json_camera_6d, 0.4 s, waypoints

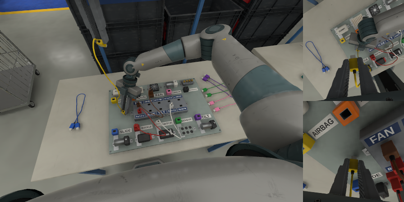R -150 54 688, -24 82 52, 84 44 -30, 19. L -164 -202 394, 0 54 84, 98 16 -11, 19. Base. Head -11 57. Camera 645, 0 -54 -84
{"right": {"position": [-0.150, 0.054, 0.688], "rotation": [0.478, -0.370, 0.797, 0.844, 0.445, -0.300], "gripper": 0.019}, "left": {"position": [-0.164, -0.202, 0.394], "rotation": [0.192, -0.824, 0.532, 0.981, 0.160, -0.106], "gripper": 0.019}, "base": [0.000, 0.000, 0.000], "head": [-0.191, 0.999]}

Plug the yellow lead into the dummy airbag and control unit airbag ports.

{"right": {"position": [-0.150, 0.048, 0.680], "rotation": [0.477, -0.371, 0.797, 0.844, 0.445, -0.298], "gripper": 0.000}, "left": {"position": [-0.164, -0.202, 0.394], "rotation": [0.192, -0.824, 0.532, 0.981, 0.160, -0.106], "gripper": 0.000}, "base": [0.000, 0.000, 0.000], "head": [-0.190, 0.998]}
